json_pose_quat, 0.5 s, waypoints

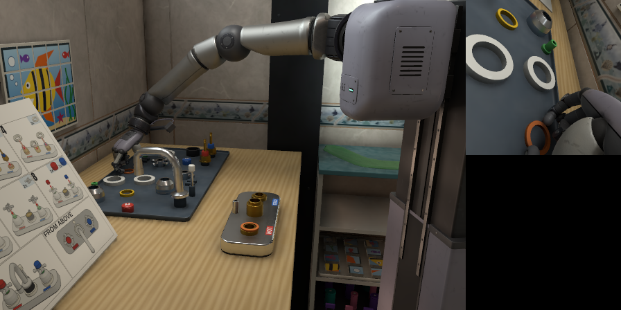R 596 -333 4, 0 0 -100, 77 64 0, 18, tips 14 18 91, 14 59 92, 5 37 58, -8 34 52. Base. Camera 452 814 396, -12 -95 -29, -99 12 1
{"arm": {"position": [0.596, -0.333, 0.004], "rotation": [0.000, -0.422, -0.906, -0.001], "gripper": 0.018, "thumb": [0.014, 0.018, 0.091], "index": [0.014, 0.059, 0.092], "middle": [0.005, 0.037, 0.058], "ring": [-0.008, 0.034, 0.052]}, "base": [0.000, 0.000, 0.000]}

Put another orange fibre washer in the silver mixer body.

{"arm": {"position": [0.596, -0.334, 0.043], "gripper": 0.003, "thumb": [0.014, 0.025, 0.089], "index": [0.015, 0.051, 0.089], "middle": [0.005, 0.037, 0.054], "ring": [-0.008, 0.034, 0.049]}}
